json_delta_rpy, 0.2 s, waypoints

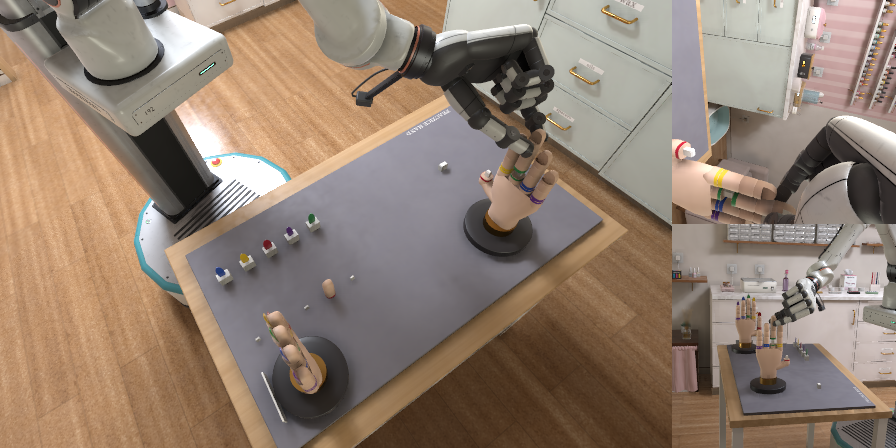R 843 198 965, 87 -15 -48, 18 98 3, 3, tips 22 49 176, 23 83 178, 9 64 89, -15 61 80, -31 59 73. Base. Camera 884 -257 1373, -38 37 -85, 79 61 -8

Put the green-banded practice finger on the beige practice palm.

{"arm": {"position": {"x": 0.4, "y": 2.3, "z": 0.4}, "rotation": {"roll": 0.0, "pitch": 0.0, "yaw": 0.1}, "grip": 0.00, "thumb": {"thumb_x": 2.6, "thumb_y": 19.0, "thumb_z": -6.0}, "index": {"index_x": 2.4, "index_y": -16.9, "index_z": -5.9}, "middle": {"middle_x": -0.1, "middle_y": -0.5, "middle_z": 0.1}, "ring": {"ring_x": -0.3, "ring_y": 0.5, "ring_z": -0.4}, "little": {"little_x": 1.2, "little_y": -0.9, "little_z": 0.4}}}
